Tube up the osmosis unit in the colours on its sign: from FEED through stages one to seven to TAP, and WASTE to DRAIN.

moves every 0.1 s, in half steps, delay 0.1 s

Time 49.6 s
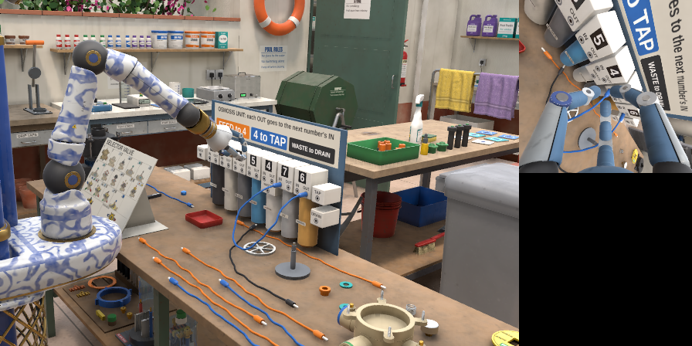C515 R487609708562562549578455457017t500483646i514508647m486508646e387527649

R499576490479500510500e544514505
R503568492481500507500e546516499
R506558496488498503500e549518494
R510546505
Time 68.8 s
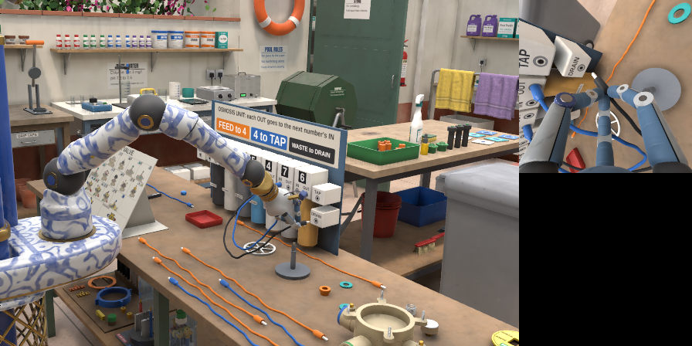C515 R533646661552571547447570453004t500489645i513505647m495501647e432560615

R511506519
hold
hold
hold
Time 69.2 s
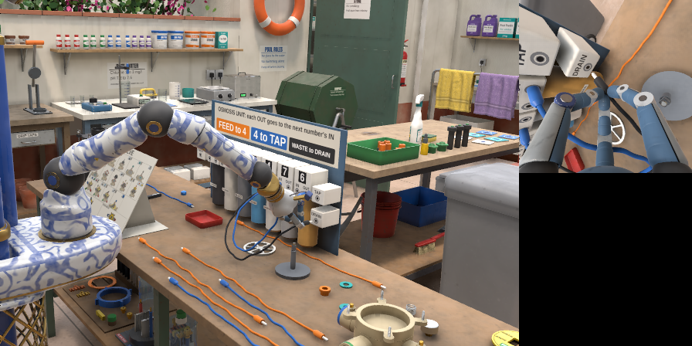C515 R534647665551571548448570451004t500489645i513505647m495501647e434562616

hold
hold
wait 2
R508500507498496502500
R515502513496494502500
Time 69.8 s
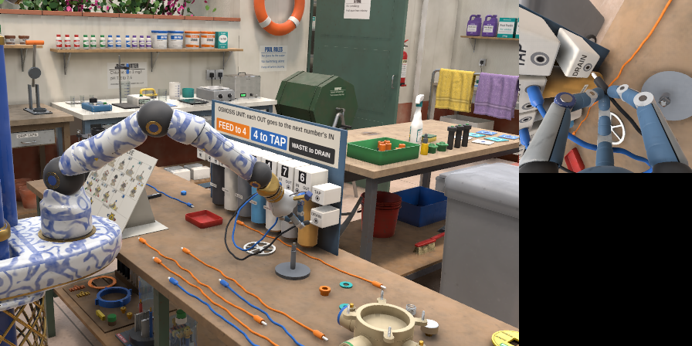C515 R534647665551571548448570451004t500489645i513505647m495501647e435562617

R517502515496496502500
R513498511
R509498509
R510500507
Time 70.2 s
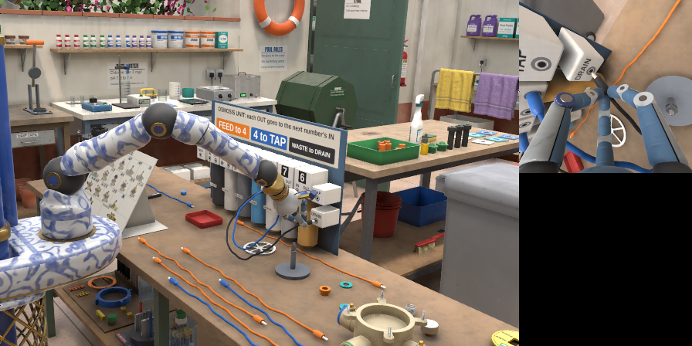C515 R538647668548573548448568448004t500489645i513505647m495501647e437564621

R511498509
R509498509
R509498509
R513498513
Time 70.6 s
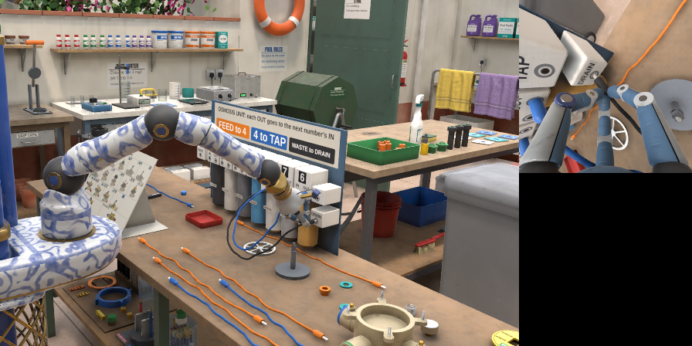C515 R539647669548573548448568448004t500489645i512506647m495501647e438565623

R515498517
R515498517
R515500517t500502499
R517500519
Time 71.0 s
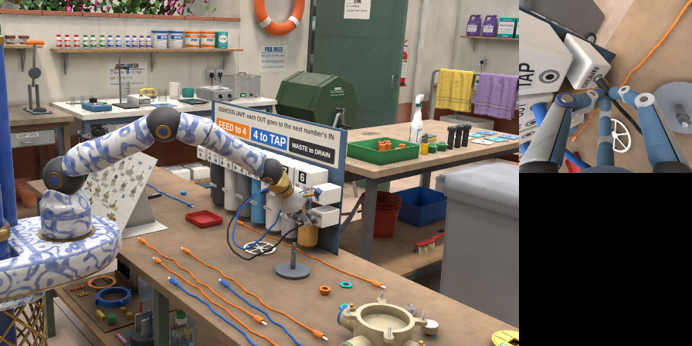C515 R541647671548573548448568448005t500490645i511509647m494504647e439567625

hold
R502504500500500500500
hold
hold
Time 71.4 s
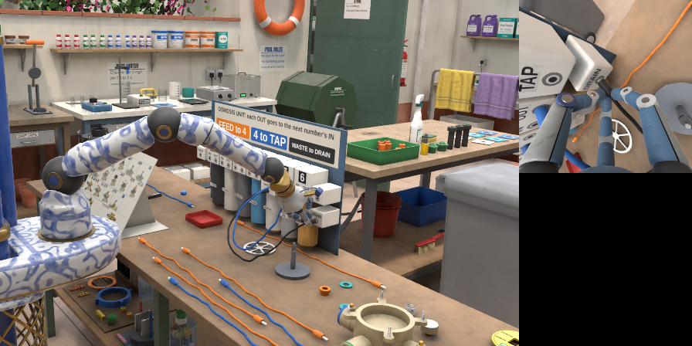C515 R541647671548574547448567448005t500491644i511510647m494503647e439566626

hold
hold
R504500506
hold
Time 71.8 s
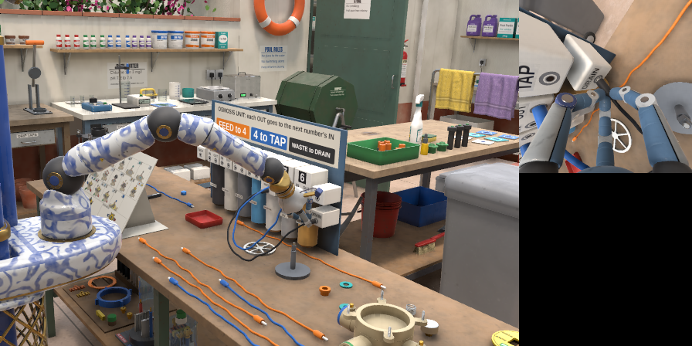C515 R541647671548574547448567448005t500491644i511510647m494503647e439566626

hold
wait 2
R505502508
R509502513502500498500
R511500517
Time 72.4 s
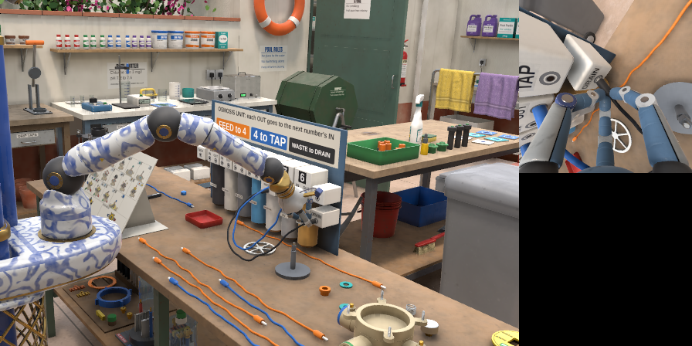C515 R541647671548574547448567448005t500491644i511510647m494503647e439567626

R513500519
R515502519
R516504521
hold
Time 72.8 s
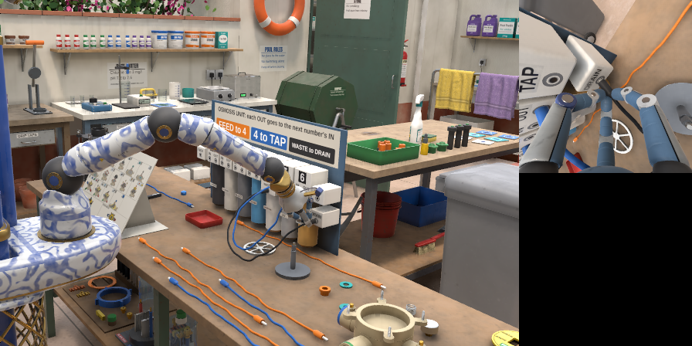C515 R542646671548574547447568448007t500491644i512513647m494506648e439567627

R515504519
hold
hold
hold
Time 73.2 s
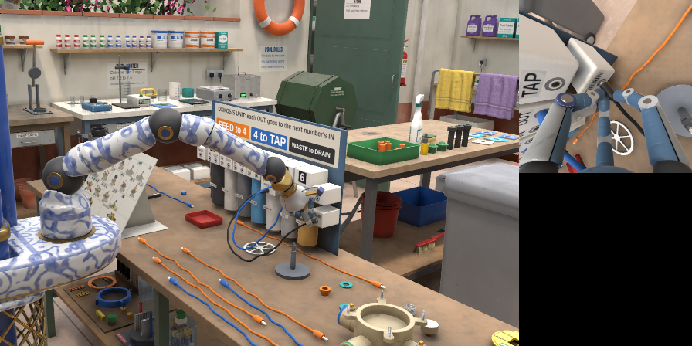C515 R543646672548574547448568448008t500491645i511516646m493501648e440568627

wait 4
R499506510
R492506501
R486506495
R485504491
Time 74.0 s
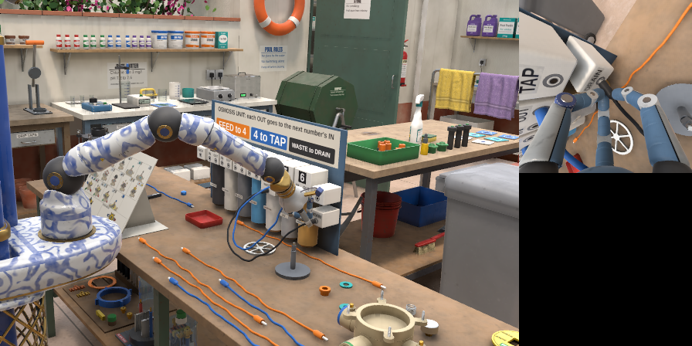C515 R541647671549573548448568448006t500490645i513510647m494500647e439566626

R490502493
hold
hold
hold
hold
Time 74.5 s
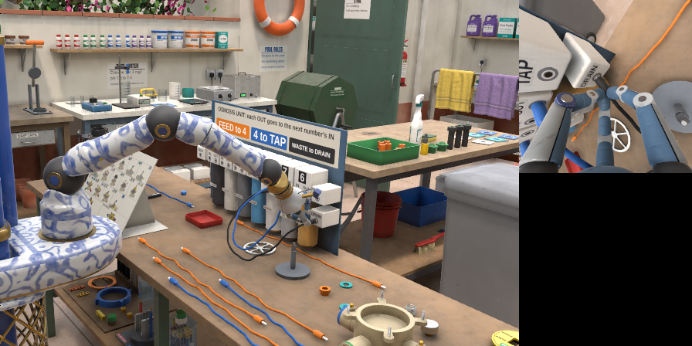C515 R540647670549573548448568449002t500490645i510505646m495501647e438565624

R498500500
R498500500502500498500i494498497
R498502500509504491500t500498500i498500498m502501497
R498504498515506483500t500493501i503503500m493506499
R498506498518508479500t500491502i506505501m488508500
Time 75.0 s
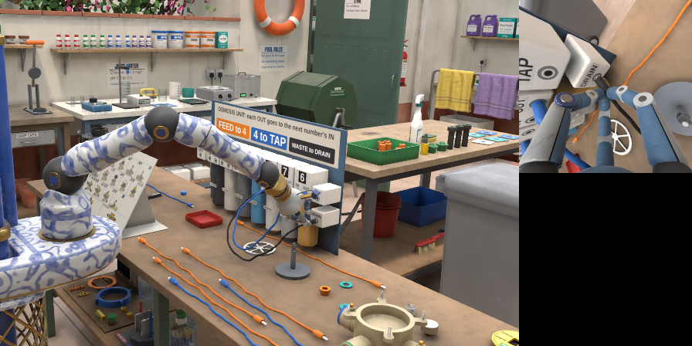C515 R540647670554567551452574454005t500487645i511505645m494502645e437566617

R498508498520508479500i507505502m488508502
R498510498520508477500i506505502m493505501
R498512496520508477500
R498510494517506481500i501501500
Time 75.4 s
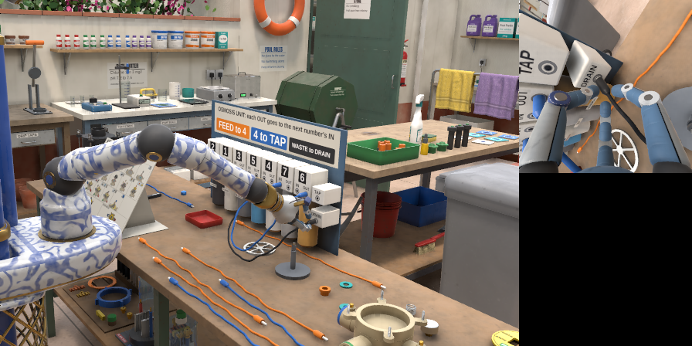C515 R540649670567551555461586467023t500481647i518510647m484510647e436580597

R498506494511506487500i499500500
R498504496
R498502500502500498500
hold
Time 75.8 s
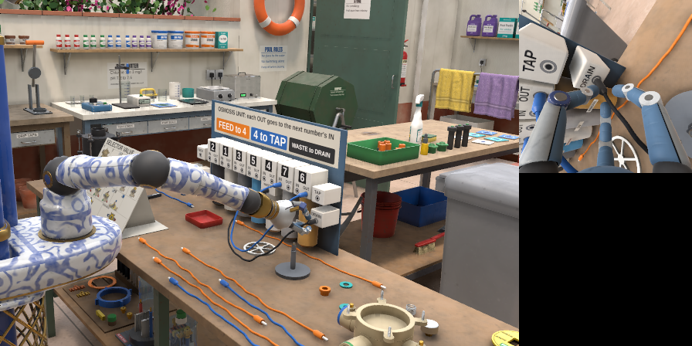C515 R540649669571544555466590472023t500481647i517510647m483510647e435589590

hold
R504498500502500500500t500504500i496497500m503498500
R506498502t500505500i495497500m504497500
R504498504t500505500i495497500m504497500
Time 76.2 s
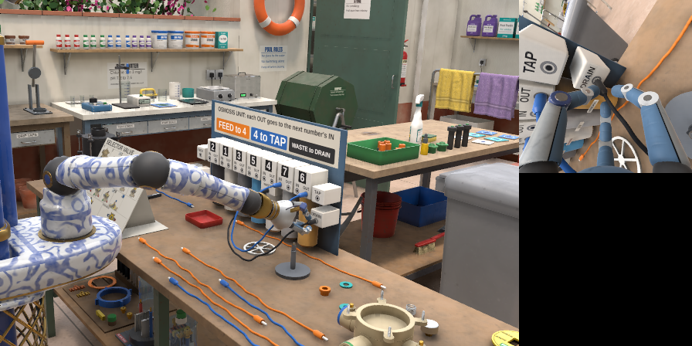C515 R540649669571543556466590473017t500484647i514508647m485509647e435590590

R502500502i495497500m504497500
R502500500t500499500i495497500m504497500
R502500500t500499500i495497500m505498500
R502498502i499499499m505498500
